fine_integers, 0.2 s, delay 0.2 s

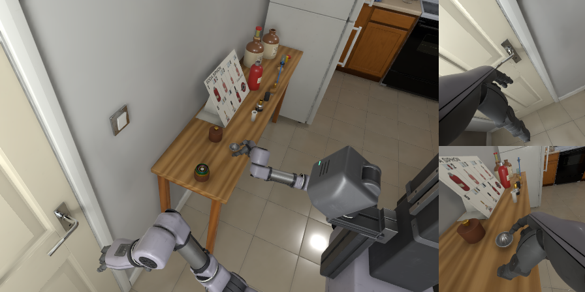R 487 -604 840, 69 -12 -72, -25 -96 -8, 50, tips 15 2 124, 24 91 126, 5 43 74, -11 40 66, -27 38 59. L 628 148 1061, 0 0 -100, -100 0 0, 96, tips 15 12 123, 26 -105 124, 5 -106 125, -16 -106 122, -40 -102 103. Base. Camera 352 398 1892, 16 -68 -72, -94 -32 9
48654,-60444,84044,28639,-4183,11758,4997,1467,186,12434,2448,9059,12559,500,4307,7384,-1132,4011,6562,-2706,3768,5923,62805,14764,106144,22203,-22209,10,9600,1503,1198,12309,2592,-10542,12444,500,-10618,12530,-1612,-10641,12165,-3973,-10204,10318,0,0,0

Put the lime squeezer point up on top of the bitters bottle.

46335,-63764,83473,27993,-5472,11338,5012,1483,130,12433,2446,9080,12557,500,4314,7355,-1144,4002,6562,-2729,3757,5922,62845,14798,106146,22214,-22214,0,9600,1500,1194,12310,2592,-10540,12445,500,-10616,12531,-1612,-10641,12165,-3973,-10203,10318,0,1,1
